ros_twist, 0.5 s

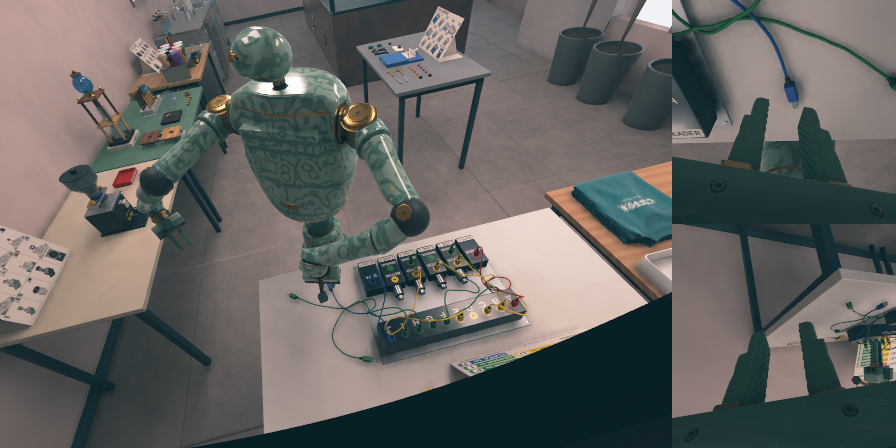R 347 -405 150, 28 71 -65, -93 37 1, 26. L 318 189 116, -23 -6 -97, 26 -96 0, 26. Base. Camera 760 521 985, -59 -34 -73, -37 92 -13

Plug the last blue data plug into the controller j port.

right_twist: {linear: {x: 0.000, y: 0.000, z: 0.000}, angular: {x: 0.00, y: 0.00, z: 0.00}}
right_gripper: {position: 0.026}
left_twist: {linear: {x: -0.008, y: -0.012, z: -0.079}, angular: {x: -0.33, y: 0.64, z: 0.71}}
left_gripper: {position: 0.026}
cmd_vel: {linear: {x: 0.000, y: 0.000}, angular: {z: 0.000}}
